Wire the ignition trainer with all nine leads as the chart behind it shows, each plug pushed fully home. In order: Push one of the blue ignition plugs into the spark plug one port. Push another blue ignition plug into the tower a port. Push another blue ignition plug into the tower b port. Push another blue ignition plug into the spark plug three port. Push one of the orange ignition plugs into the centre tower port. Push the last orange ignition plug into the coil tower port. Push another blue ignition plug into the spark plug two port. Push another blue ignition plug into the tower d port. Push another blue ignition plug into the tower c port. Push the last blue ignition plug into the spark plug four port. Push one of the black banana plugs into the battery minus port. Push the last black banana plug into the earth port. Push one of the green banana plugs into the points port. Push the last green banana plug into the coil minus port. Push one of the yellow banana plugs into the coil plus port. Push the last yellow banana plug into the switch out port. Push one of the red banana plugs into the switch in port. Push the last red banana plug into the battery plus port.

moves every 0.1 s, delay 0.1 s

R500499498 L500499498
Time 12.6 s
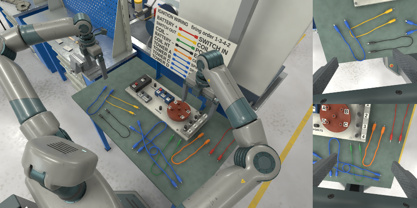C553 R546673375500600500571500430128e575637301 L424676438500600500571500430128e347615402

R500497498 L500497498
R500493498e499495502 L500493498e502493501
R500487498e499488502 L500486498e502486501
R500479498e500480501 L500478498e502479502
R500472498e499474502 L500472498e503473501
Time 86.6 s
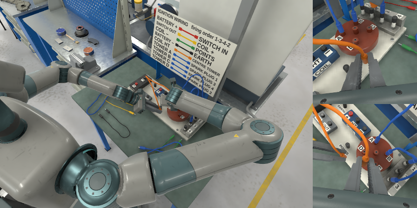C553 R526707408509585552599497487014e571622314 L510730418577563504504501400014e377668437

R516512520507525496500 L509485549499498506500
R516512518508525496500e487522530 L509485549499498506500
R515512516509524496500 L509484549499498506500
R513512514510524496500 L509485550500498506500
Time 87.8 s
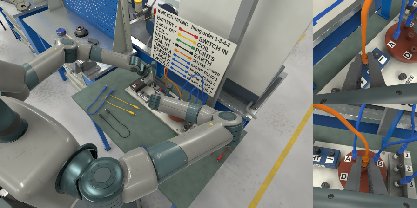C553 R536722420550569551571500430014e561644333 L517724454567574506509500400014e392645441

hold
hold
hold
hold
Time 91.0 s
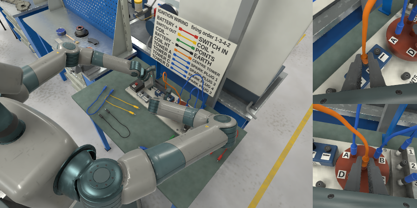C553 R537728420552569551571498430014e559649333 L518730454568573507510500400014e394650440

R500501499e500496502 L499501498
R499499499e501495501 L499499498
R499498499 L499498498
hold
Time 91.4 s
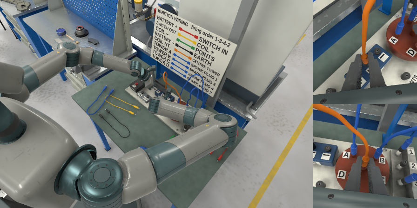C553 R537728420551569550571498430014e559648334 L518730454568573507510500400014e393649440

hold
hold
R499498499500500500514 L499498498500500500515
R499498499500500500512 L499498498500500500512
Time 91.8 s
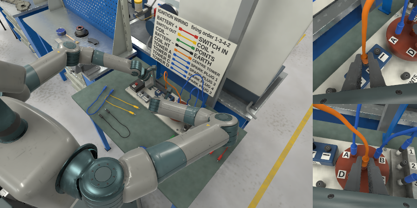C553 R537728420551570550571498430014e559647333 L518730454567574507510500400014e393649440

hold
hold
hold
hold
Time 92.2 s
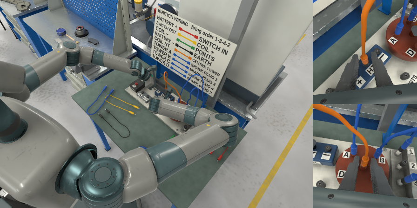C553 R537728420551570550571498430026e559647333 L518730454567574507510500400029e394649440

hold
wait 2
R497496497 L496496499
R494492494 L492492499
R489484489 L486484498
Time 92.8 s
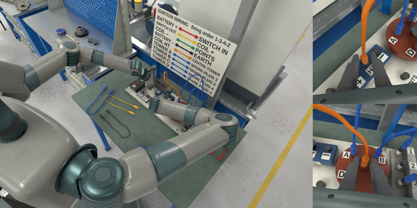C553 R536728420551570550571498430026e559647333 L518730454567574506510500400026e393648440

R484479483500500501500 L480477496
R478479477498501506500e505489496 L474475490e474484508
R475485471495502511500e507488492 L468478484500501500500e468485509
R471495465491503518500e510489487 L461488472500502499500e461494507
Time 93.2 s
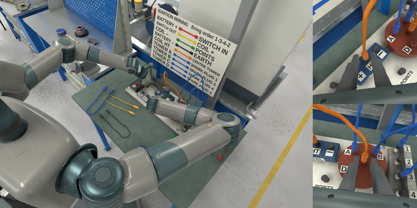C553 R531722415549572549571500430026e561644332 L511723453567574507510500400026e384643443

R469504460488504523500e512494480 L454498462
R467509457486504527500e512495477 L450505454500503499500
R466511456484504528500 L447508450500503499525
R465513455483505529500 L446510448500503499500
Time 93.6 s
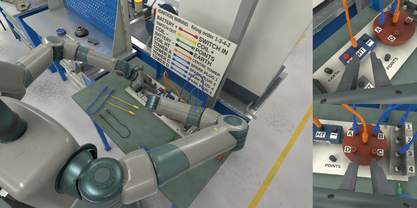C553 R523723404534585540568507427026e564642327 L499722443568573506508500400026e373645444

R465513455483505529505 L446511448500503498540
R464513455483506529500 L446512448500503498540
R464513455482506529507e508506477 L446512448500503498540
R465512455481506529500 L446512448500503499528
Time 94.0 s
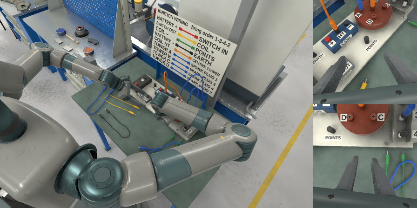C553 R512727390507597522561513422031e568643318 L482726427569572504505501400091e356653442

R465512455481506528508 L446511449499503499500e453519484
R465512455480506528500 L448511450499503499500e454518482
R465512455480506527500 L450511453e457517481
R465512456480506527500 L460509461500502499500e465515483
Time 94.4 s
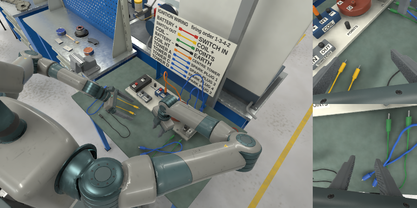C553 R500732374474597500550513414046e570647310 L463730410570571502502501400119e336663435

R466511457480505526500 L470506471e474511487
R467511458480505525500 L482503482e485505493
R470510460480504524500
R475508467483503519500
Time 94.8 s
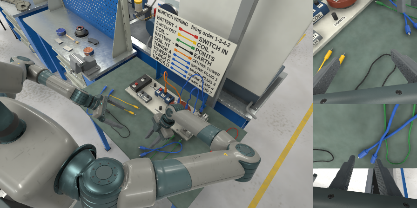C553 R490735362451586484543508410046e569653306 L454732401571571501501501400119e330665432

R481506475488502514500
R488503485493502508500
hold
hold
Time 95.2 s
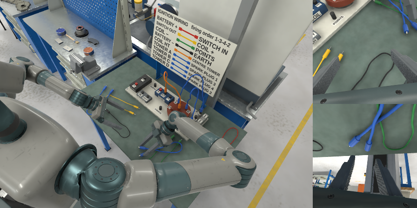C553 R484738354436572474539501408046e568659303 L453732400570571501501501400119e329665432

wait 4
R500500499 L500500500
hold
hold
R500500499
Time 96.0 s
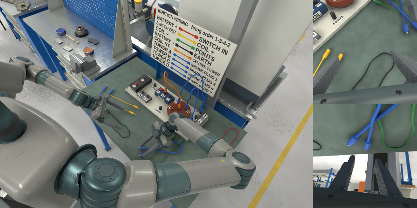C553 R483738353435571473538500408046e568660303 L453733401570571501501501400119e329665432

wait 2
R499503499500500500495
R499506499500500500485
R499512499500500499500
R499516498500501499497
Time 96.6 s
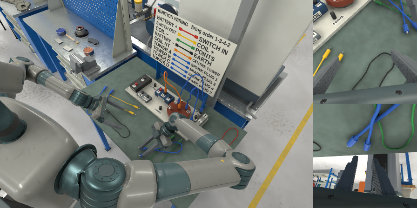C553 R483739353435571473538500408031e568660303 L453733401570571501501501400119e329665432

R499520498
R499521498
R500519499
R500516499
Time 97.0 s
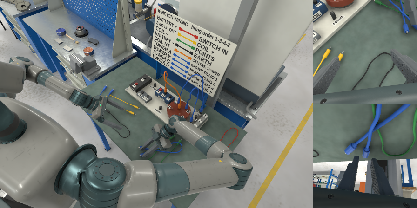C553 R483746353435571474538500407028e566664303 L453733401570571501501501400119e329665432

R500512499
R499508499
hold
R499502499
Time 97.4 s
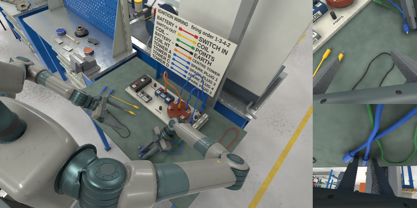C553 R483750353435571474537500407028e565665303 L453733401570571501501501400119e329665432

R499502499500500499472
hold
hold
hold
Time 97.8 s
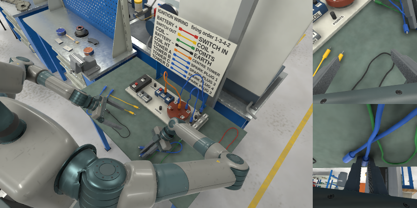C553 R483750353435571474537500407015e565666304 L453733401571571501501501400119e329665432

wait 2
R499494499
R500485499501500500500
R502467500502499500500e508481498
R506450502504497501500e512472495
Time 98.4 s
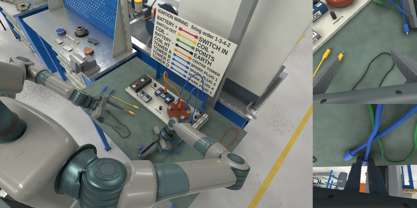C553 R483747353435572474538500407014e566665303 L453733401570571501501501400119e329665432

R512434504507495502500e514466490
R517422504511492504500e515461485
R521415503515488505500
R524411500519484506500 L500500499
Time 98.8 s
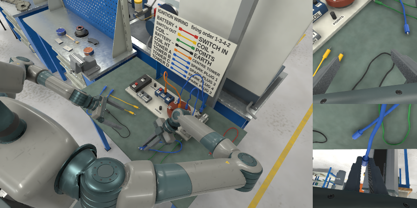C553 R487727354435573477543509410014e570655300 L453733401571571501501501400119e329665432

R524407495523481506500
R523405489526479507500
R520402483527478507500
R516401478528477506500e506461461
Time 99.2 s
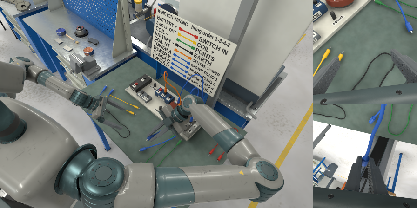C553 R495698353435574483558533426014e574642290 L453733401570571501501501400119e330665432

R512400476528477505500e504461463
R510402476529477505500e501464468
R508410479528477504500e501471471
R508422482529476504500
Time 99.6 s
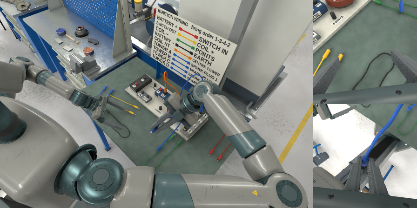C553 R500667346435575491570556456014e576629276 L453733401570571501501501400119e330665432

R507442487529476503500
R507463491529476502500
R506486496529477502500
R506503501529477501500
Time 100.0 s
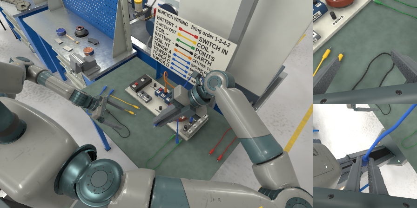C553 R503649342434575499575566500014e575624267 L453733401570571501501501400119e330665432

R505514507529477500500
R505519511529477499500
R504522516529478498500
R504523520529478497500
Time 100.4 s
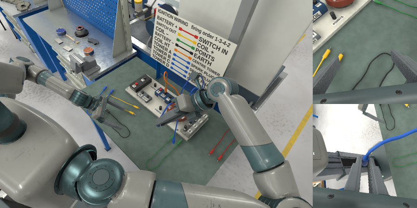C553 R504653345434575505571561534014e575626264 L453733401570571501501501400119e330665432

R504524523530478497500
R505526525530478496500 L500499498
R506532526530478496500e500514501 L504500495
R507540526529479495500 L510501489
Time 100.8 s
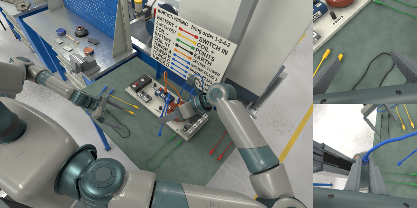C553 R506662352434574513560542568015e575631264 L453733400570571501501501400119e330665432

R507552526528480495500 L520503479
R507562525526482495500 L530505469500500499500
R506565522523484495500 L536506463
R505561518519487495500 L538507461e551532494
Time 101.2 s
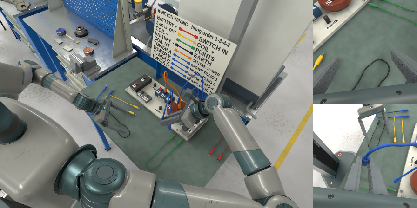C553 R509678361433572520544516588015e574637265 L460734394571571501500500400119e336671432

R503547513514491496500 L532505467e545525494
R501533509510494497500 L524503475e535518495
R499518505 L513501485499500500500
hold
